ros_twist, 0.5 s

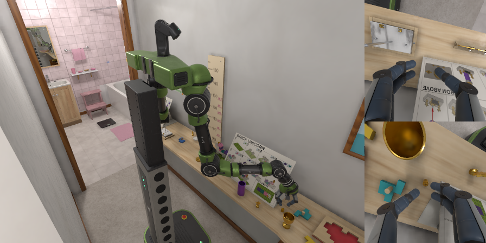R 440 -534 929, 0 0 -100, -60 80 0, 21, tips 0 -20 145, 12 19 147, -12 19 147. L 262 738 1023, -1 0 -100, -25 97 0, 37, tips 0 28 146, 12 -27 147, -12 -27 146. Base. Camera -403 -953 1893, 42 77 -47, 86 -50 -5

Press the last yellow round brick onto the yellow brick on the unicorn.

right_twist: {linear: {x: 0.002, y: -0.002, z: -0.077}, angular: {x: 0.00, y: 0.00, z: 0.00}}
right_gripper: {position: 0.022}
right_thumb: {thumb_x: 0.000, thumb_y: 0.000, thumb_z: 0.000}
right_index: {index_x: 0.000, index_y: 0.000, index_z: 0.000}
right_middle: {middle_x: 0.000, middle_y: 0.000, middle_z: 0.000}
left_twist: {linear: {x: 0.001, y: 0.000, z: 0.000}, angular: {x: 0.00, y: 0.00, z: 0.00}}
left_gripper: {position: 0.037}
left_thumb: {thumb_x: 0.000, thumb_y: 0.000, thumb_z: 0.000}
left_index: {index_x: 0.000, index_y: 0.000, index_z: 0.000}
left_middle: {middle_x: 0.000, middle_y: 0.000, middle_z: 0.000}
cmd_vel: {linear: {x: 0.000, y: 0.000}, angular: {z: 0.000}}
